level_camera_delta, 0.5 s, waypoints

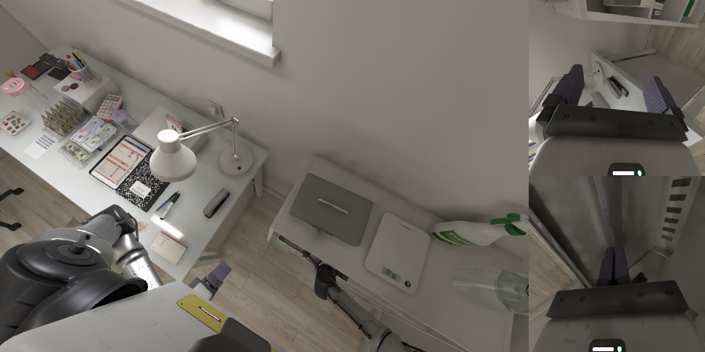R 280 944 -19, 33 77 55, 39 -64 66, 2. L -141 700 -72, 52 57 63, -37 82 -44, 94. Base. Camera 1634, 0 93 36, 100 0 0

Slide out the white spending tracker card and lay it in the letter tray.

R502496504500500500511 L500500500 B500500500
